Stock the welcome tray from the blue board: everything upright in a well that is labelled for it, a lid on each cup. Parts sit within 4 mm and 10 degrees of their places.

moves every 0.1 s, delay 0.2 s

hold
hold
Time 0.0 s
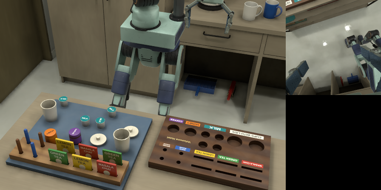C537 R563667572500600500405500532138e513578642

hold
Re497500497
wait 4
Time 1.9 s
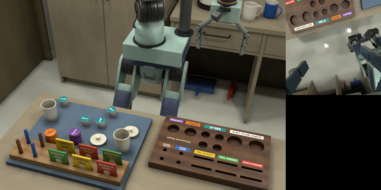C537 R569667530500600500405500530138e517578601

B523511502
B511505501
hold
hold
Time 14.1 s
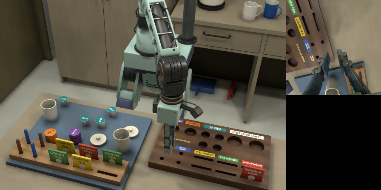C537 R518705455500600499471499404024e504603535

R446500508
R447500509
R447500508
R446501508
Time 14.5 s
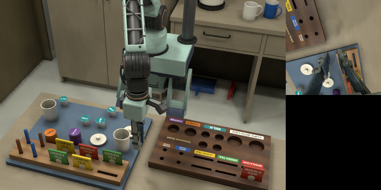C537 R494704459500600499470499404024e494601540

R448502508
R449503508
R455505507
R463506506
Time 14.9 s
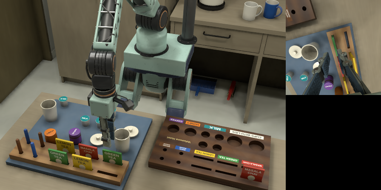C537 R468705463500600500471500404024e482602544

R474506504
R484507503
R492506501
hold
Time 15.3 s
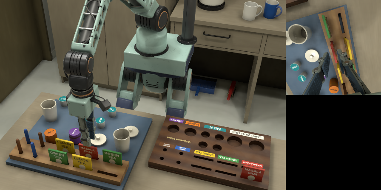C537 R456708466500600500471500404024e477604544

R499500500
hold
hold
R501506500
R501513500
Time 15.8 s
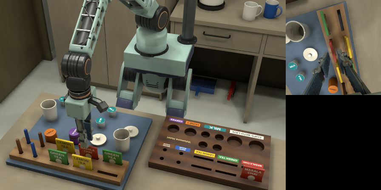C537 R455709466500600500471500404024e476604544

R501519500
R500520500500501500500
R500516500
R500511500
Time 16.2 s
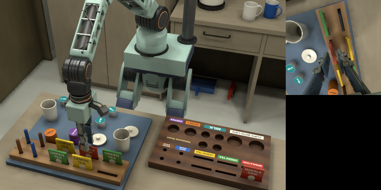C537 R455714466500600500471500404024e476606543

hold
R500502500
hold
hold
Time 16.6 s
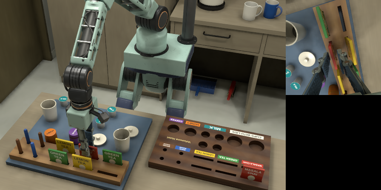C537 R455719466500600500470500405024e475608541

R500500500500500500483
hold
hold
hold
hold
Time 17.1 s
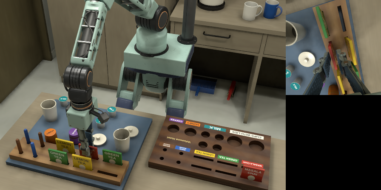C537 R455719466500600500470500405015e475608541

hold
R500496500
R500489500
R500481500
R501475500
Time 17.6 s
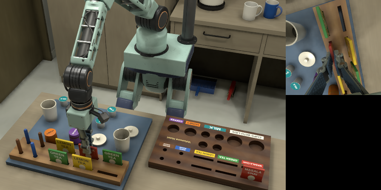C537 R455718466500600500470500405007e475608541

R502467500
R505458500
R513456499
R526461498
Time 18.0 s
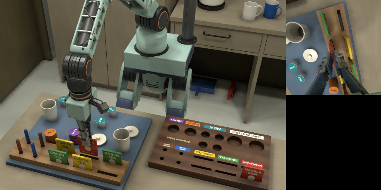C537 R456707466500600500470500405007e477604544

R538475497
R547489496
R552498496
R553501496
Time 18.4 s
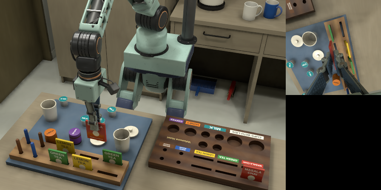C537 R469691464499600499470499405007e486597548

R552500496
R552500495
R552501496
R552501496
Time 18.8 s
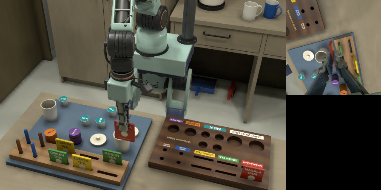C537 R489691462499600500470499405007e492595547

R552500496500499499500
R553500496
R553500495500500499500
R552500495
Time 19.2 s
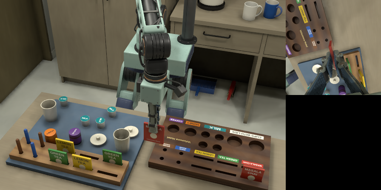C537 R515691460500600500470500405007e503596543

R551501495
R551502496
R552503496
R552505496
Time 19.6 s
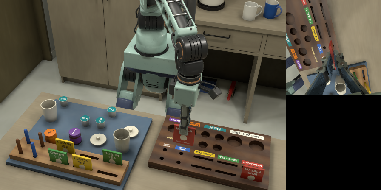C537 R535691458500600500470500405007e510599540

R552507496
R550509495
R550511495500500499500
R550515496
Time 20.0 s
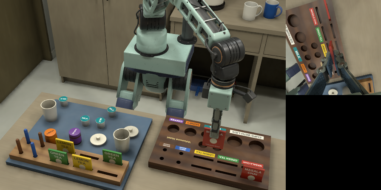C537 R561693456500600500470500405007e524608532

R547520496
R542526496
R531528496
R520527498
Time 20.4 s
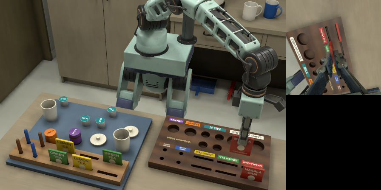C537 R580700454500600500470500405007e534617528

R511522499
R505516499
R501510499
hold
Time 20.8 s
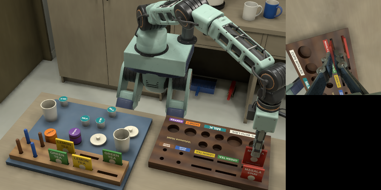C537 R590711453500600500470500405007e541626525

hold
hold
hold
hold
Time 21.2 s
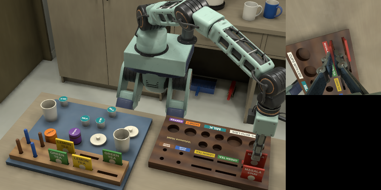C537 R590714453500600500470500405007e541627524

R500501501500500501500
R499502501
R500504501499500501500
R499505500
R500505500
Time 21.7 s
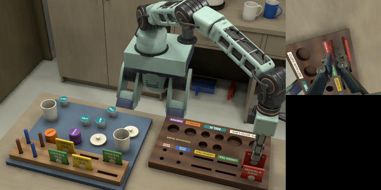C537 R590714453500600500470499405007e542627524

R500506499
R500506500
R500505500
R500505500
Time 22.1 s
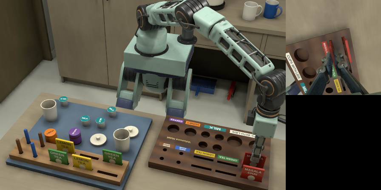C537 R590716453499600499470498405007e542627524

R500506500
R500506500
R500505500
R500504500
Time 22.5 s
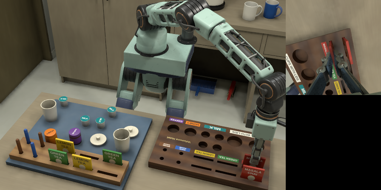C537 R590719453499600499470498405007e542628524

hold
hold
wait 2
R500501500500500501512
hold
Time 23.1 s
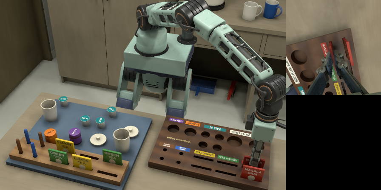C537 R590720453499600499470498405007e542628524

hold
hold
R500495500
R500487500
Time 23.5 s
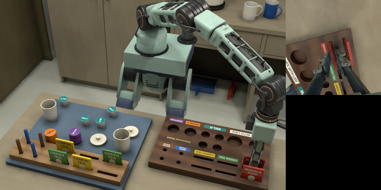C537 R590721453498600499470498405019e542629524

R494479500
R484474501
R471475502
R458482502
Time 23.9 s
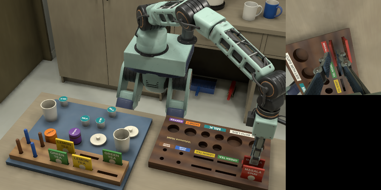C537 R588714453498600498470498405019e540624525

R450489502
R449493502501500499500
R450494503
R449495503
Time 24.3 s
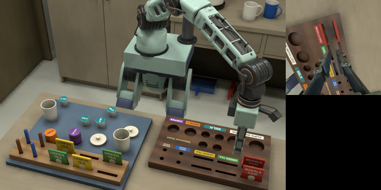C537 R572707454498600498470498405019e530614528

R449496502
R448497502
R449498502
R448499503
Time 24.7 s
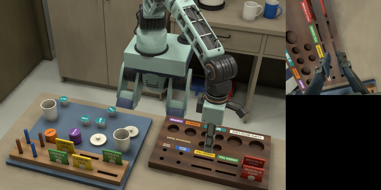C537 R550705455500600499470499405019e517606532

R449499502
R448499502
R448499502
R448499502
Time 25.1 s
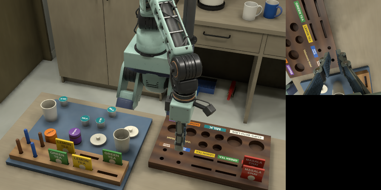C537 R527705456500600499470499405019e506602536

R447501503
R448501502
R449502502
R452503502
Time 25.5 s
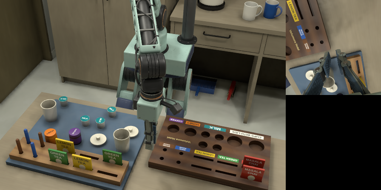C537 R504704458500600499470499405019e497601539

R458505502
R466506501500500500500
R476506501
R485507501
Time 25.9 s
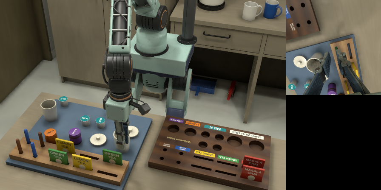C537 R483706459500600500470500405019e488602541

R493506500
hold
R500500500
hold
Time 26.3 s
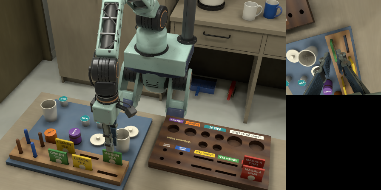C537 R475709459500600500470500405019e484604540

hold
R500507500500500500504
R500514499
R500518499
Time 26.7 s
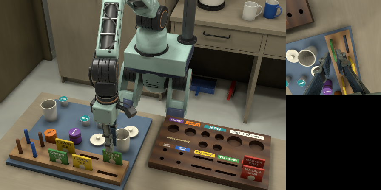C537 R475709459500600500470500405019e485604540

R500518500
R500516500
R500511500
R500506500
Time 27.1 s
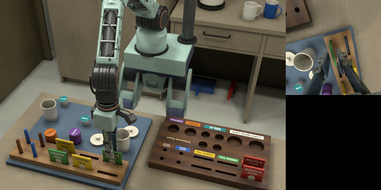C537 R476716459500600500470500405023e484606538

hold
hold
hold
R501500500500500500484
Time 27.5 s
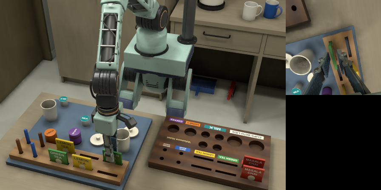C537 R475719459500600500470500405023e483608537

hold
R500500500
hold
hold
hold
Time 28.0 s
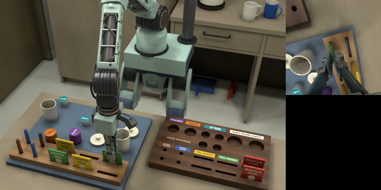C537 R476719459500600500470500405007e484608537

R500496500
R500489500
R502483500
R505479501
R516479500
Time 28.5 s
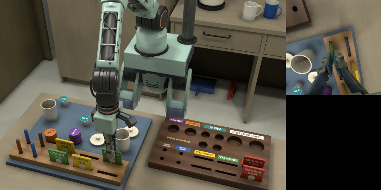C537 R476717459500600500470500405007e484607538

R532484500
R545489500
R550493501
R551495500
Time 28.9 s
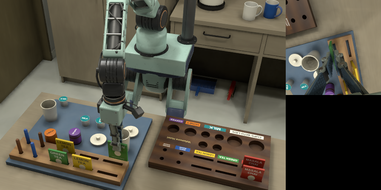C537 R483708459500600499470499405007e488603540

R551498500
R552499501
R552499501501500499500
R551499500
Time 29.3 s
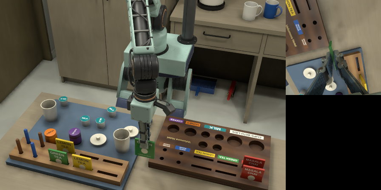C537 R508706459499600500470499405007e500600539

R550500500
R551501501
R551501500
R551502500
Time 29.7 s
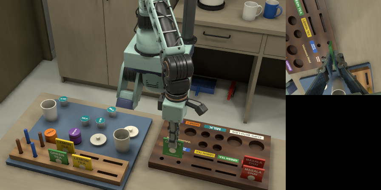C537 R528706459500600500470500405007e506601537

R550503500
R549505501
R546507500
R540509500
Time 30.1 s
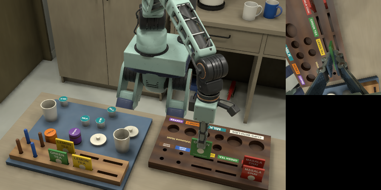C537 R550707459500600500470500405007e517605534

R532511500
R521511500
R511511500
R504508500
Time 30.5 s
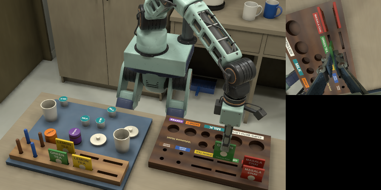C537 R569711459500600500470500405007e528612530

hold
hold
hold
hold
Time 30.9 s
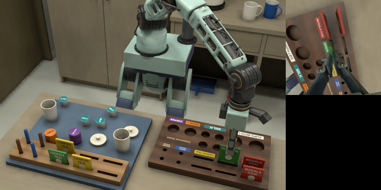C537 R571714459500600500470500405007e528613529

hold
R500501500
R501503500499500501500
R501505500
R501505500
R500505500
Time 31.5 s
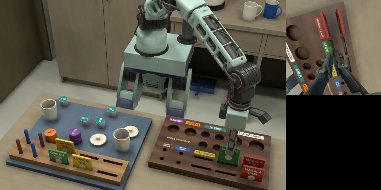C537 R571714459500600499470499405007e529612529

R500506500
R500506500
R500506500
R500505500
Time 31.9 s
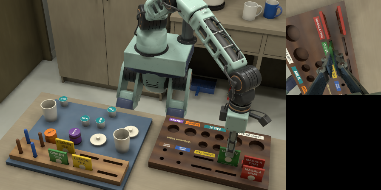C537 R571717459499600499470499405007e529613529

R500505500
R500506500
R500505500
R500503501
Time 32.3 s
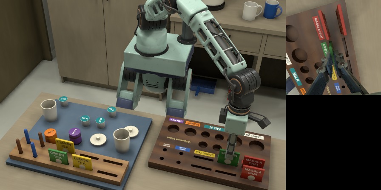C537 R571719459499600499470499405007e529614528

hold
hold
R500501500
R500501500501500500516
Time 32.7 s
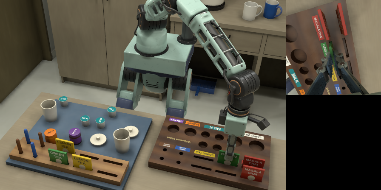C537 R571720459499600499470499405007e529614528

hold
hold
hold
hold
hold
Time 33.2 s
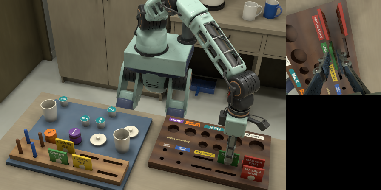C537 R571721459499600500470500405023e529615528

R500497500
R500489500
R496481500
R485475500e486487507
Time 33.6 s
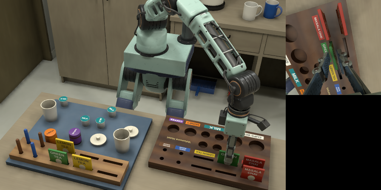C537 R571720459499600500470500405023e529615528

R471475500
R458481499
R451489499
R448493500500500500500
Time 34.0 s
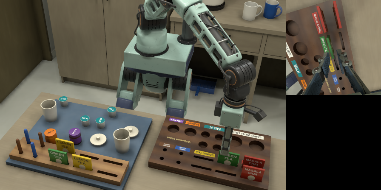C537 R565711459499600499470499405023e524609531

R447494500
R448495500
R448497499
R449497500
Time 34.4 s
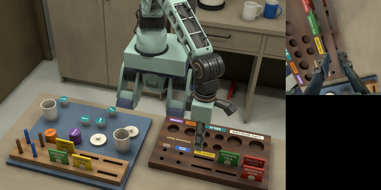C537 R539706459500600499470499405023e510602536

R447497500
R448498500
R447499499
R447499500
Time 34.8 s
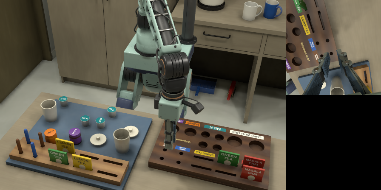C537 R516705459500600499470499405023e500600539

R448499500
R448499499
R449499499
R448500500
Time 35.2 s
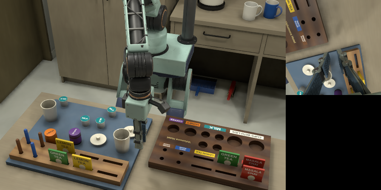C537 R493704460500600500470500405023e490601541

R448500500
R447500499
R448501500
R447501500
